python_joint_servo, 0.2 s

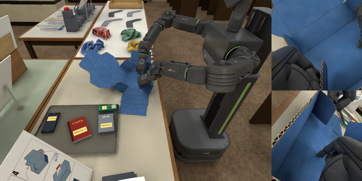R joints 98 35 -116 95 112 -32 -26, 524 -50 12, 1 3 -100, 31 95 3, 53, tips 12 -7 104, 12 79 106, 5 38 53, -9 36 47, -18 35 43. L joints 110 46 -122 110 77 -40 65, 521 119 55, -16 -23 -96, -97 22 10, 0, tips 18 -37 68, 14 -41 105, 5 -36 63, -8 -34 55, -19 -33 50. Torso joints 566. Base. Camera 596 844 642, -2 -76 -65, -100 2 1
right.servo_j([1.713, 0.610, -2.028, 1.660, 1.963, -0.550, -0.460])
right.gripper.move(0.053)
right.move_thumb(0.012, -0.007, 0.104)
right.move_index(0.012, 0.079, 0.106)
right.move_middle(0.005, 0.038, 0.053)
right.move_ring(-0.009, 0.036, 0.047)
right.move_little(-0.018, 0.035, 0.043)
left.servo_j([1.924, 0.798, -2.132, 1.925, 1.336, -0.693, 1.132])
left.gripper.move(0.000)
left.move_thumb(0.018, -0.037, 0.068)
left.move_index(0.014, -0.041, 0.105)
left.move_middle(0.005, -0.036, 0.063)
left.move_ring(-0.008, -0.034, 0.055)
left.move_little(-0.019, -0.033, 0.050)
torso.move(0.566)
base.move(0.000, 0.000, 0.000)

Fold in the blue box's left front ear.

right.servo_j([1.683, 0.606, -2.030, 1.643, 1.963, -0.541, -0.482])
right.gripper.move(0.038)
right.move_thumb(0.013, 0.007, 0.107)
right.move_index(0.013, 0.072, 0.107)
left.servo_j([1.927, 0.761, -2.128, 2.018, 1.222, -0.725, 1.313])
left.move_thumb(0.018, -0.038, 0.068)
left.move_index(0.014, -0.043, 0.106)
left.move_little(-0.019, -0.032, 0.051)
torso.move(0.564)
base.move(0.000, 0.000, 0.001)
